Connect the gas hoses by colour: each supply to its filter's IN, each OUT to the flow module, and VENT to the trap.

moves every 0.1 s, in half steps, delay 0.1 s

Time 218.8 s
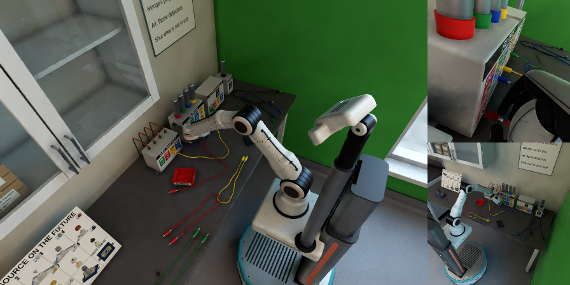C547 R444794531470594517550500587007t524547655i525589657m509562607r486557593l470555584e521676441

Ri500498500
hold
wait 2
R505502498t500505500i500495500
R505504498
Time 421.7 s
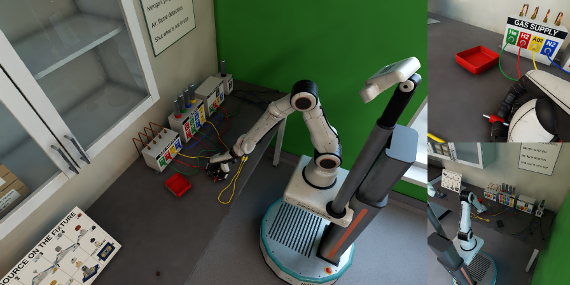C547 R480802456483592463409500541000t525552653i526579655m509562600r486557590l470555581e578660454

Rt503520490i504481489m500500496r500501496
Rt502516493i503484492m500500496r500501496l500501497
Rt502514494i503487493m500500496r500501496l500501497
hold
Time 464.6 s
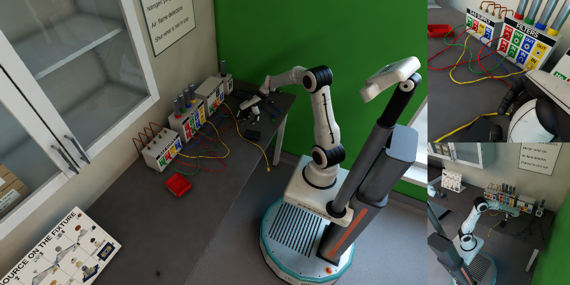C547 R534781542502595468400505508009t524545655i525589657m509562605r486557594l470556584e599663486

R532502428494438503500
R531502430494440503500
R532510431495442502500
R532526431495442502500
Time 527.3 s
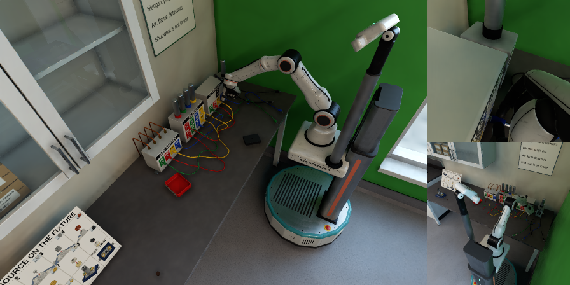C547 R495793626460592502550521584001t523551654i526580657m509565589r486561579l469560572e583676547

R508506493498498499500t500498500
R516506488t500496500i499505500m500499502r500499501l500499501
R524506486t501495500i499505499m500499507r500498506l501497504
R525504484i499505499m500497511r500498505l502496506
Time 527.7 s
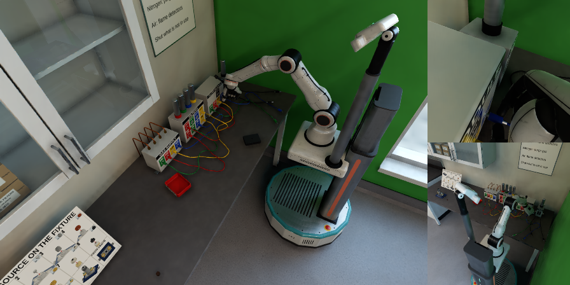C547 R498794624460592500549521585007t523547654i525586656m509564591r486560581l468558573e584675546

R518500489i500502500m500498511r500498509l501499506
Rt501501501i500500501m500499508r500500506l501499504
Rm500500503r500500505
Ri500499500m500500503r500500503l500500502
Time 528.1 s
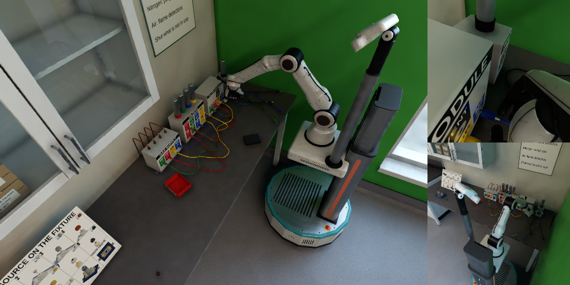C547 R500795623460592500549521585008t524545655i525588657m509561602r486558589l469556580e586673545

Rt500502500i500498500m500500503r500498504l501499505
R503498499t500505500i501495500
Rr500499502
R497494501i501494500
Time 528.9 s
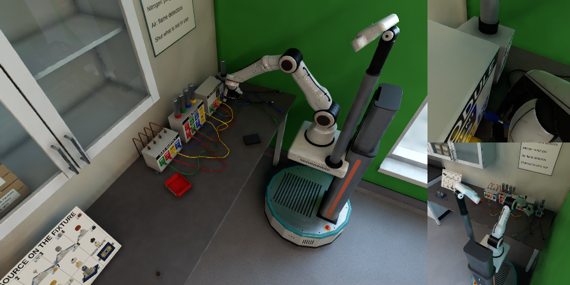C547 R497794624460592500549521584000t523550656i525582658m509561605r486557594l470555585e584675546

R479496504t505523487i505477485m500500496r500500496l500501497
R486498501t506533479i508467476m500499495r500500496l501500496
Rm500500495r500500496l501501496
R490496501t507531482m500500495r500500496l501501496
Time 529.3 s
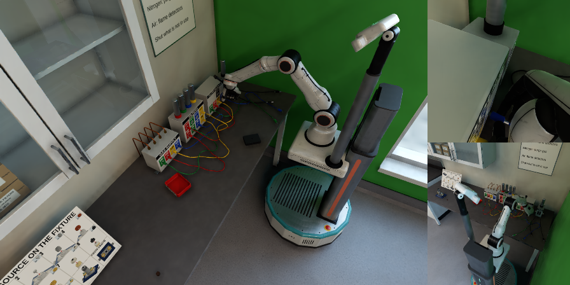C547 R495794625460592500550521584000t523553652i526581656m509561600r486557590l470556581e583676547

Rm500500495r500500496l501501496
Rt507529484i508467477m500500496r500501496
R490496501m500500496r500501496l500501497
R487496502m500500496r500501496l500501497
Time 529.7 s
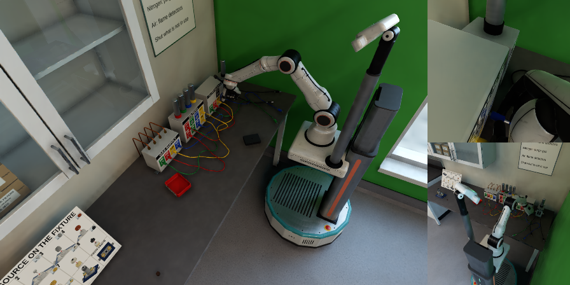C547 R495794625460592500550522584000t523554652i526582656m509562595r486557585l470557577e583676547

R485494503m500500496r499501496l500501497
R484494505t507530482m500501497l500501497
Rt507530483m500502498r499502498
R482496504
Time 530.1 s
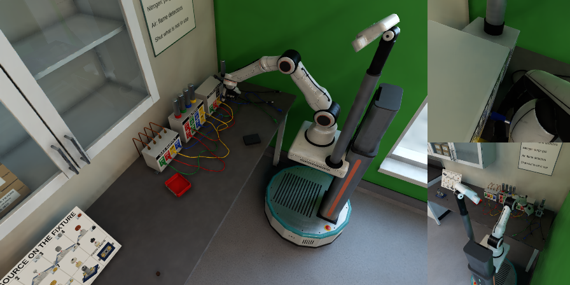C547 R495794625460592500550522584000t522554652i526582656m509562591r486558581l469558573e583676547

hold
Rm500501499r500502499l500501500
hold
R483494502
R478494502
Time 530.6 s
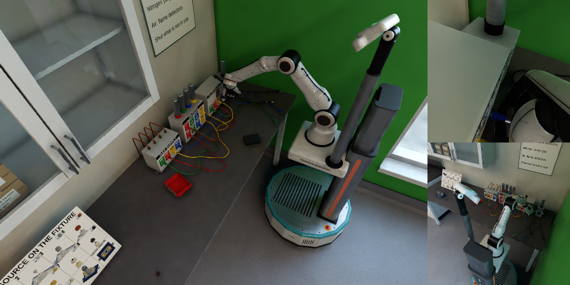C547 R495794625460592500550522584000t521554652i526582657m509564589r486561580l469560572e583677547

R477492501
R476492502
R476494502
hold
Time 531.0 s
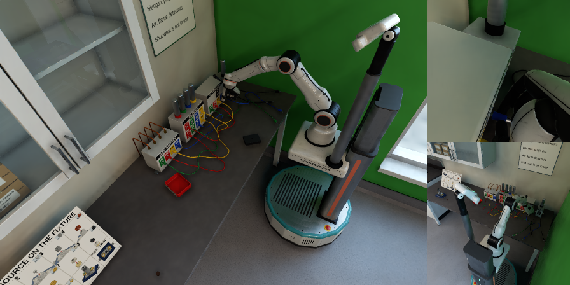C547 R494794625460592500550522584000t519556651i525583657m509564589r486561580l469560572e582677547

hold
R477494501
R478494499
R476494498
R476494498
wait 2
R473494499
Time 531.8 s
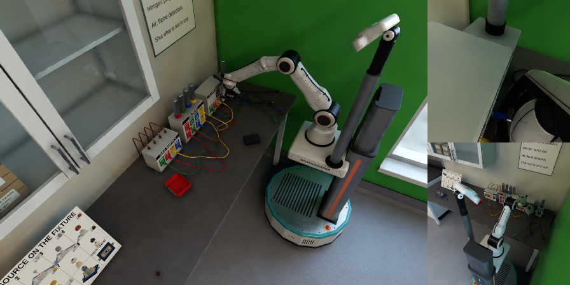C547 R494794625460591500550523583000t519557650i525584657m509564589r486561580l469560572e582677547

R471494498
R469494498
R469496498t510524487
R469496498
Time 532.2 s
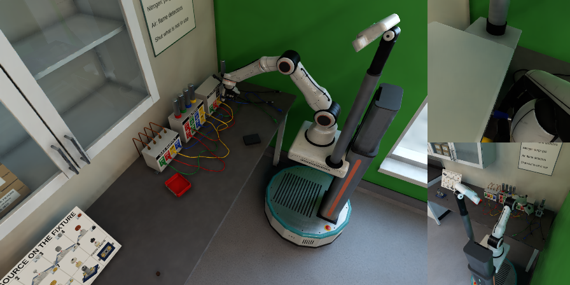C547 R493794624460591499550523583000t518560648i525586658m509564589r486561580l469560572e582677547

hold
hold
hold
R480496498t508516493i506469482
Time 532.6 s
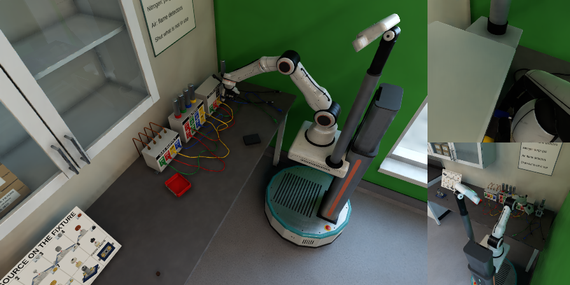C547 R493794624459591498550524583000t518563647i525587660m509564589r486561580l469560572e582677547

R493496496506498497500t503504499i502488495
R520502493t500498501i500500499
R544506491t499497501i499501499
R547506494t498497500i500502498
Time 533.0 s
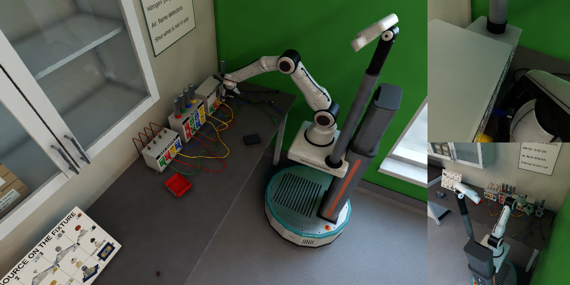C547 R495794623459591499549523584000t520561648i525587660m509564589r486561580l469560572e583676546

R529502498t499497500i500503500
Rt500496500i500503500
Rt503492503i500500499m500498507r500500504l501497504
Rt505489505i500499498m500497510r500498505l500498504
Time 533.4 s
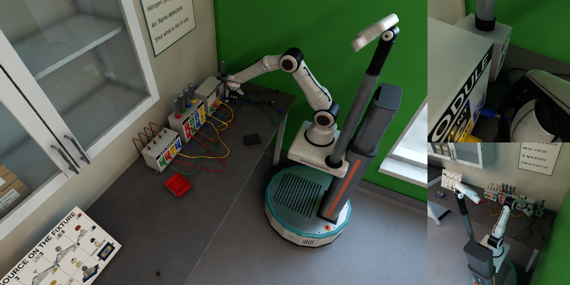C547 R500795623460592500549521584000t518556648i525590659m509564589r486561580l469560572e585673545

Rt505492505i500498498m500497511r500497510l501497508
R502496501t504501504i501495499m499500510r500497511l501498509
R502492501t502505502i501494499
R502488501i501494500
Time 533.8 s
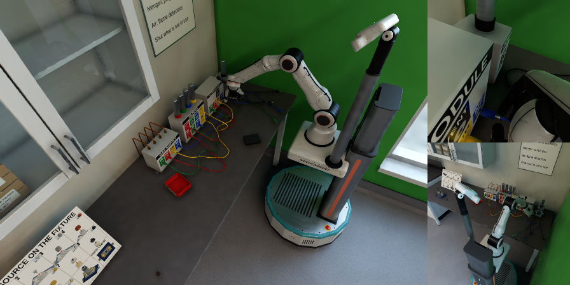C547 R500794623461592500549521584001t524551654i525585657m509561604r486557593l470555584e586673545

R495488502t500503500i500494500
R486494504t500502500i500495500m500500501
R482498504t500502500i501494499
R480500503t501503498i501493497r500500499
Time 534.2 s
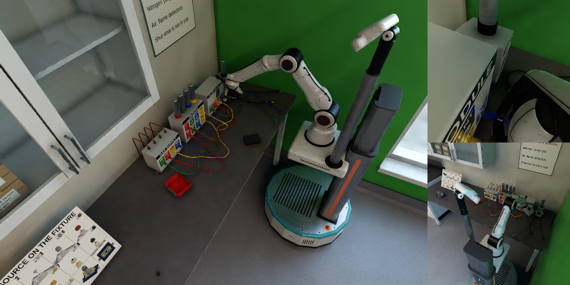C547 R498793624461592500550521584000t523553655i525582658m509562605r486557594l470555584e585674546

R477496503t504517491i504481488m500500497r500501496l500501497
R476496505t508529482i506471479m500500495r500500496l501501496
R478494506t509533480i508468476r500500496
Rm500500495r500500496l501501496
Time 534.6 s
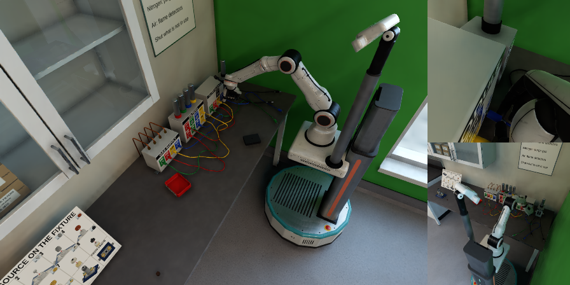C547 R496794624461592501550521584000t519555652i526581656m509562601r486557590l470556581e583676546

Rt510530483i507468478m500500496r500500496
Rm500500496r500501496l501501497
Rm500500496r500501496l500501497
R483492506m500500496r500501496l500501497
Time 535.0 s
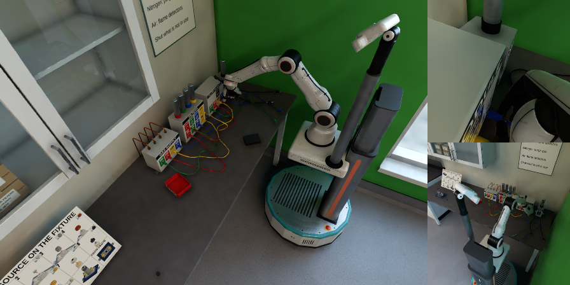C547 R496794624460592501550521584000t519556651i526581656m509562596r486558586l470557577e583676546

R483492509m500500496r499501496l500501497
R482490511m500501496r499501497l500501497
R482490511
Rm500502497r500502498l500501498
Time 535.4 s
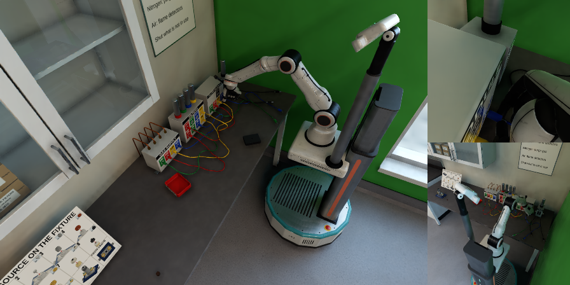C547 R496794625460592501550521584000t518556651i526581656m509562591r486559581l469559573e583676546

hold
hold
R494494503t511528484i507468478r499501499
R502496501t510520490i505476485m500499504r500499502l501499502
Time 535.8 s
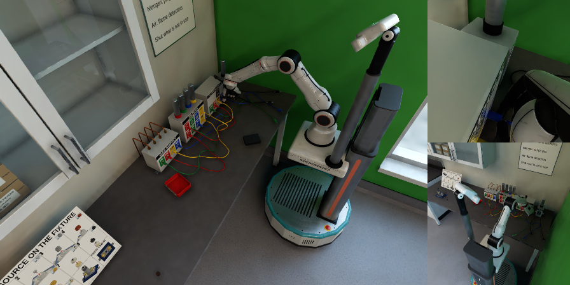C547 R496794625460592501550521584000t518556651i526581656m509564589r486560580l469560572e583676547

R502498501t507503499i501493495m500499508r500499505l501498504
R502498501t506491503i499506500m500497512r500499509l501497510
R511496497t506489503i499508500m500499508r500498507l501498506
R519492490t506489503i499509500r500499503l500499503
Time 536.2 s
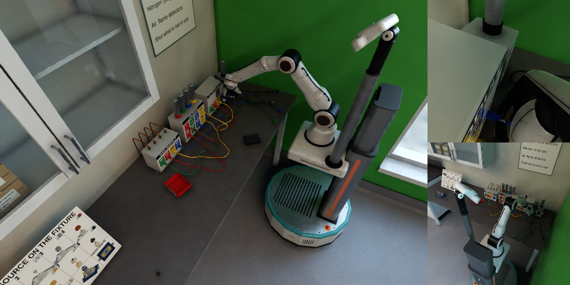C547 R496794625460592500549521584000t521551653i526583656m509561599r486559587l470557579e583676547

R522470490i499505500m500500503r500500503l500500502
R525446489500498500500t500499500i500501500m500500503r500500503
R548432477498488496500m500500503l500500502
R575436465493476492500t499502500m500501503r500500503l500500502
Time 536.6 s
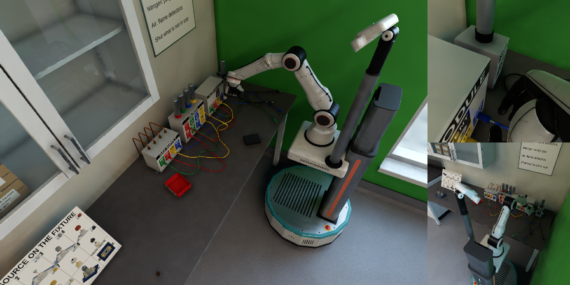C547 R503784621461592499546521586010t525544655i525590656m509561603r486558591l469556582e592667542

R592456460490458490500i500499500r500499502
R593482461489446487500r500499502
R591496462489442487500l501499501
R580498465491444488500
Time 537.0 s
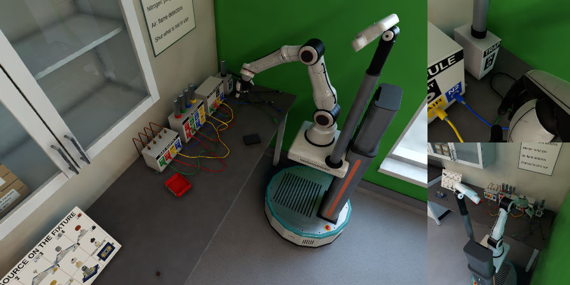C547 R524779612473594481514524596009t525545655i525589656m509562605r486557593l469556584e609657535

R572498467492450491500
R564498468491452495500
R559498469490454497500
R555498472492456498500
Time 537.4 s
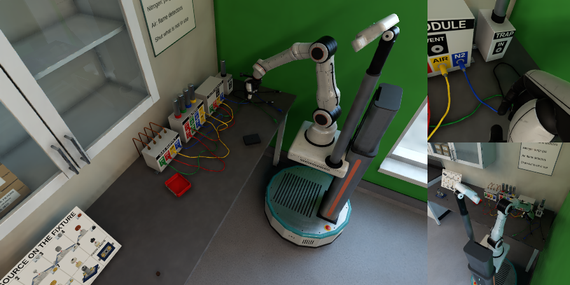C547 R537779605486594470484528595009t525545655i525589656m509562605r486557594l470555584e616654532

R552500470491456500500
R549500470490458501500
R545500473491458504500
R546500471491456504500
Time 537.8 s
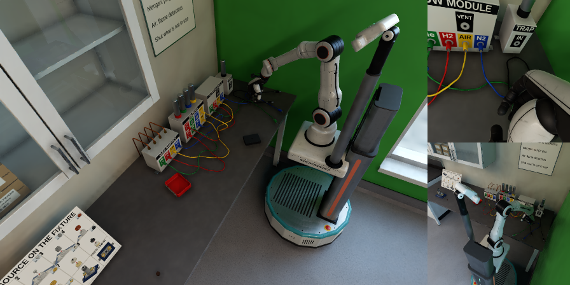C547 R550779597499592461451533580009t525545655i525589656m509562605r486557594l470555584e623652530

R546500471492454507500
R546500471491452508500
R546500471490452510500
R545500470488450514500
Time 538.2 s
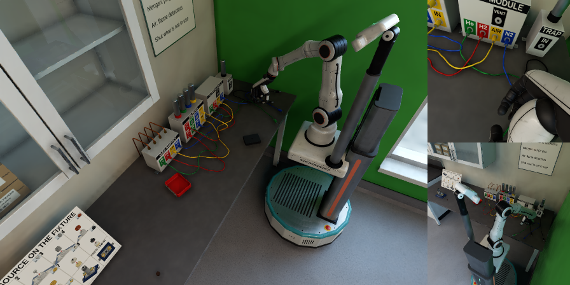C547 R559779592507591458427533559009t525545655i525589656m509562605r486557594l470555584e626652530

R542500471489448515500
R541498473489448515500
R542500471491446516500
R542500471492446518500
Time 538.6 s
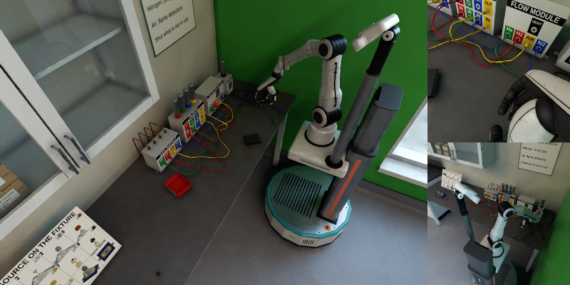C547 R570779585515589458405525519009t525545655i525589656m509562605r486557594l470555584e627653535

R542500471494446519500
R542502471495446520500
R539520472496448523500
R539546472493450524500
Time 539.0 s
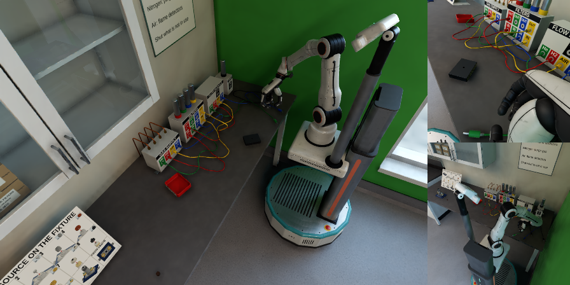C547 R577779580516591463402511484009t525545655i525589656m509562605r486557594l470555584e627654538

R528562479494464515500
R514560492494482506500
R506540497
R504516498
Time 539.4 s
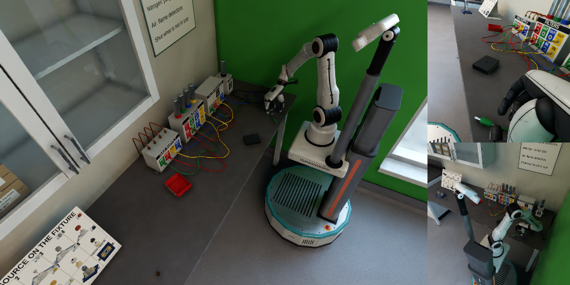C547 R582792577514592463407499463009t525545655i525589656m509562605r486557594l470555584e624660551

hold
hold
R496506482
R494516467503498499500
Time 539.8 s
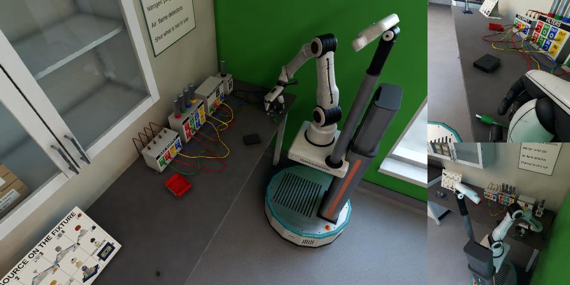C547 R582793575515592463407500463009t525545655i525589656m509562605r486557594l470555584e623659551

R494526467
R497532477
R498536487
R500532496
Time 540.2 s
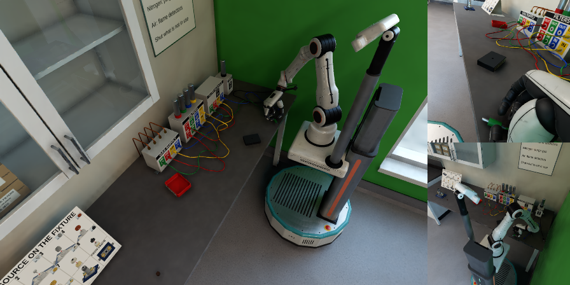C547 R581800570516592464408501462009t525545655i525589656m509562605r486557594l470555584e621661553

R500516500
R503504499
Ri500499500
Rt500505498i501495498m500500497r500500498l500500498
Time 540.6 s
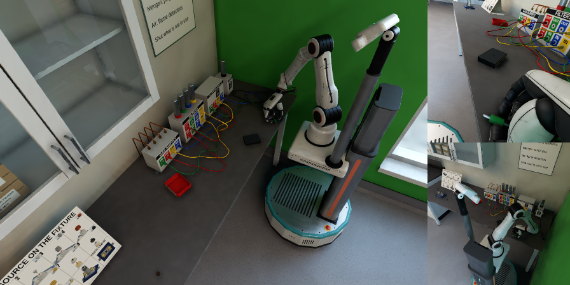C547 R581802570515592464408500462009t525545654i525589656m509562605r486557594l470555584e621661554

Rt501511495i502489495m500499495r500500496l501500496
Rt502522490i504480490r500500496
Rt504530484i506473484m500500495r500500496l501501496
R500498500t503524488i504478488m500500495r500500496l501501496
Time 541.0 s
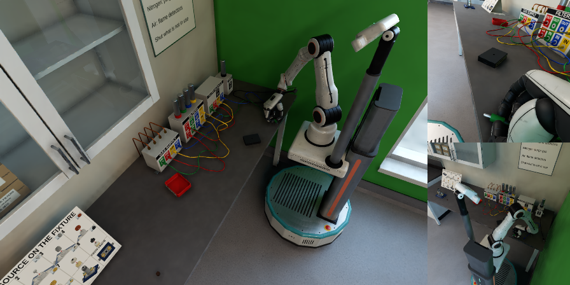C547 R581803570515592464408500462000t525553652i527581653m509561600r486557589l470556580e621662554

Rt502521490i503480490r500500496
Rt502516492i503484492m500500496r500501496l500501497
Rt502514493i503486493m500500496r500501496l500501497
Rt502517491i503483490m500500496r500501496l500501497
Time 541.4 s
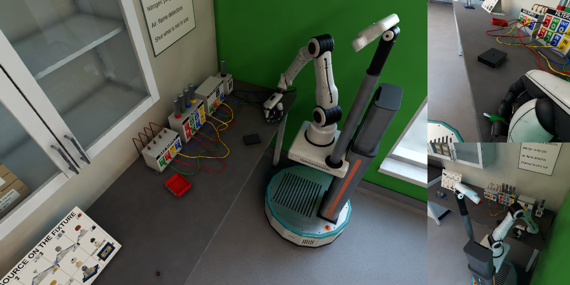C547 R581802570515592464408500462000t525553653i526581655m509561595r486557585l470557576e621661554

Rt503521489i504480488m500500496r499501496l500501497
Rt503524486i503477485m500501497
Rt503527484i503474483m500502498r499502498l500501498
Rt504528483i505473482m500502498l500501499
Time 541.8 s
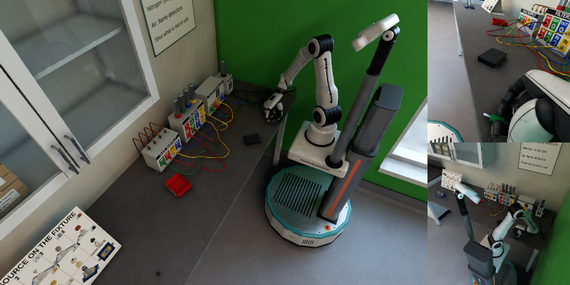C547 R581802570515592464408500462000t525554653i527581655m509562590r486558581l469558573e621661554

Rr500502499
Rr500502499
R500500500
R500478500
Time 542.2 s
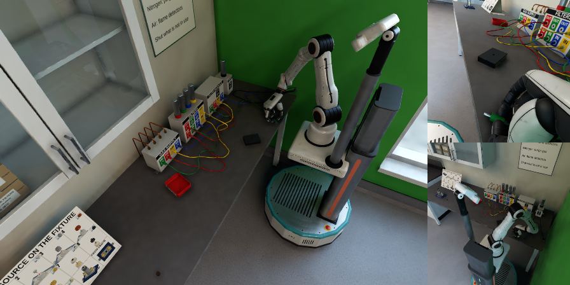C547 R581802570515592464408500462000t525554653i526581655m509564589r486561579l469559572e621661554

R498450499
R489428496501506498500t504527483i506474482
R472420496502514497500t504526484i506474483
R450428495503526495500t504528482i506473481
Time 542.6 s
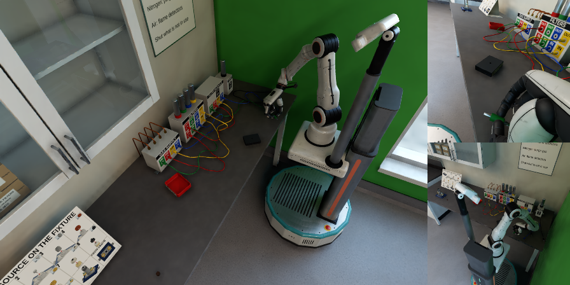C547 R579791570515592464406502465000t525554653i526581655m509564589r486561579l469559572e624657547

R429442492502536492500
R417454488503540490500
R416460482505542491500
R415462475506544494500
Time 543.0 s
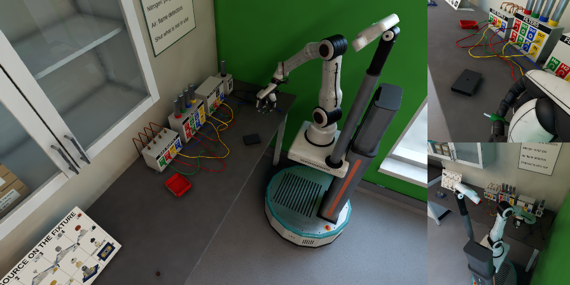C547 R561778567511592463401510495000t525554653i526581655m509564589r486561579l469559572e627652528

R414464469505546496500
R418468467505544496500
R417470464506544497500
R425474462505542498500
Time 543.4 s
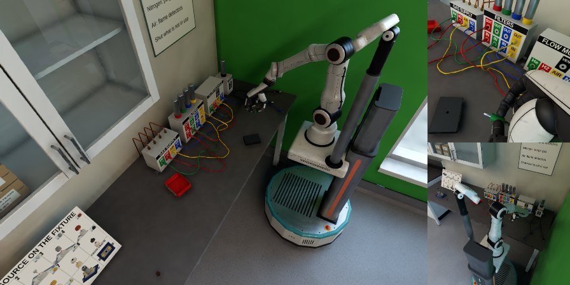C547 R544771561505593463404514524000t525554653i526581655m509564589r486561579l469559572e631650520

R437480464503536499500
R443482470503534499500
R447484472503532499500
R456488473503526499500
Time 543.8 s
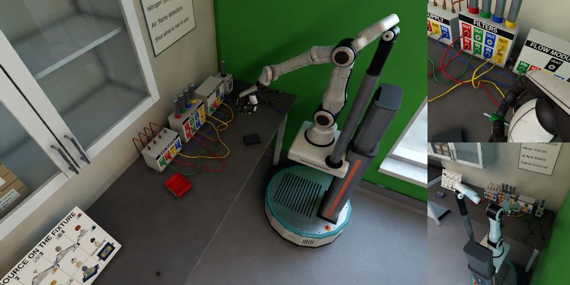C547 R528767553497594465416516552000t525554653i526581655m509564589r486561579l469559572e635650513

R458488474503526499500
R458488474502526501500
R459490472500526500500
R460492473500526500500
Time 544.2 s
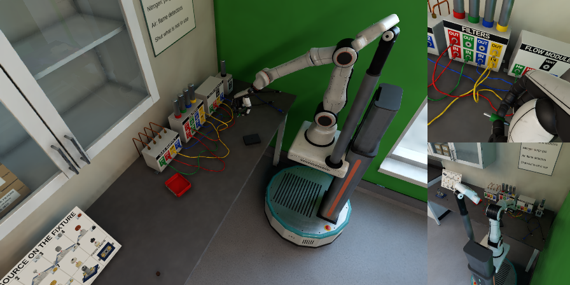C547 R518764547491594467428517567000t525554653i526581655m509564589r486561579l469559572e634650513

R460492473500526500500
R461492471500526500500
R458492469500530500500
R456492468500532500500
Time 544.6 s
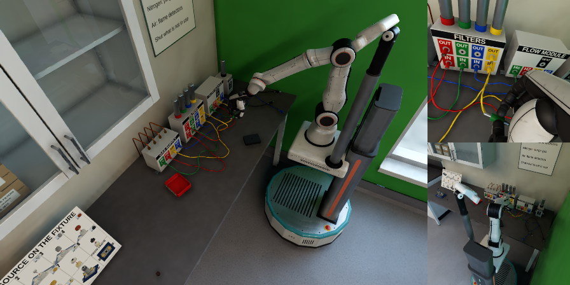C547 R509763540485594470443517581000t525554653i526581655m509564589r486561579l469559572e630650514

R454494467500532500500
R446494462500542500500
R437494457499550502500
R434496458498554503500
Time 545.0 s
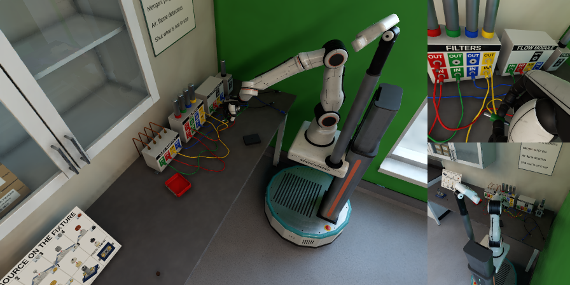C547 R496762532476594475471517594000t525554653i526581655m509564589r486561579l469559572e619651514

R437500462498558503500
R439504465498560503500
R441506474497560505500
R447512493497558505500
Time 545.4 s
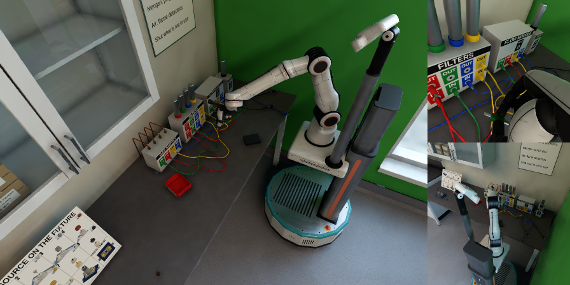C547 R483762525466593486509518598000t525554653i526581655m509564589r486561579l469559572e604656510

R447518512498558503500
R443528532499546502500
R437538547499532502500
R432544551499516502500
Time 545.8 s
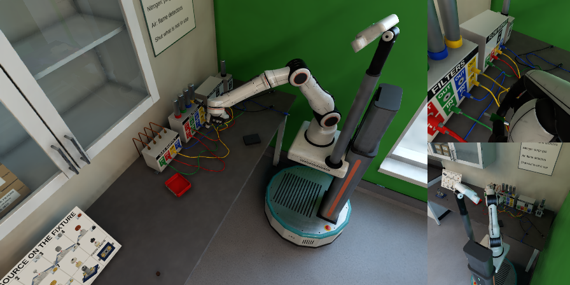C547 R468768531462592501548519586000t525554653i526581655m509564589r486561579l469559572e579671508

R429542547499504502500
R438530541
R450516531
R471504518
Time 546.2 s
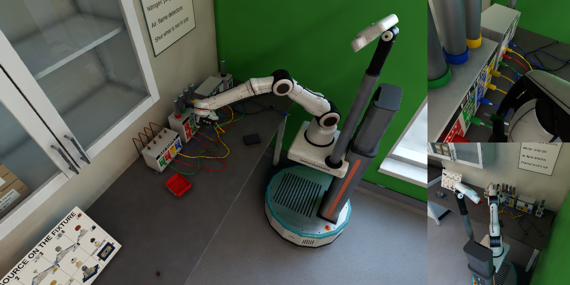C547 R455776540462593501550520584000t525554653i526581655m509564589r486561579l469559572e568682511

R492498507
Rt504526484
R502496501501500503500t504523487i505477485m500501499r499501498l500501499
R502498501t503519489i504480487m500501497r499501497l500501498
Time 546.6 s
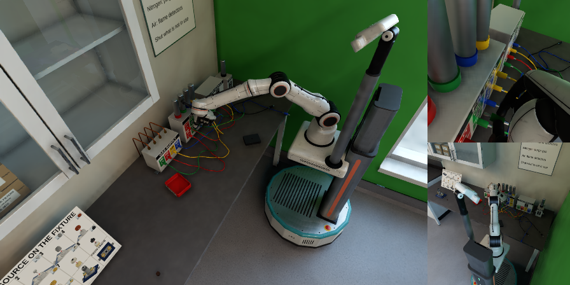C547 R453776541461592501549520585000t525554653i526581655m509564588r486561579l469560572e565685511

Rt502515492i503484490l500501498
Rt502511494i503487493m500501498r500502498
Rt501510495i502489494m500500501r500501500l501500500
hold
